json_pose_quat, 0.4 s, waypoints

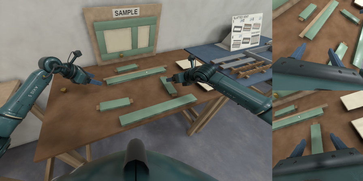R 617 -228 85, 70 22 -68, 29 -96 -1, 83. L 575 216 114, 47 -51 -72, -74 -67 -1, 76. Base. Head 0 45. Camera 111 0 490, 71 0 -70, 0 -100 0
{"right": {"position": [0.617, -0.228, 0.085], "rotation": [0.061, -0.907, -0.132, -0.394], "gripper": 0.083}, "left": {"position": [0.575, 0.216, 0.114], "rotation": [0.149, 0.848, -0.375, 0.344], "gripper": 0.076}, "base": [0.000, 0.000, 0.000], "head": [-0.002, 0.781]}

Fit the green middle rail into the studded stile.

{"right": {"position": [0.657, -0.204, 0.052], "rotation": [0.047, -0.908, -0.103, -0.403]}, "left": {"position": [0.528, 0.279, 0.137], "rotation": [0.100, 0.892, -0.247, 0.364], "gripper": 0.080}}
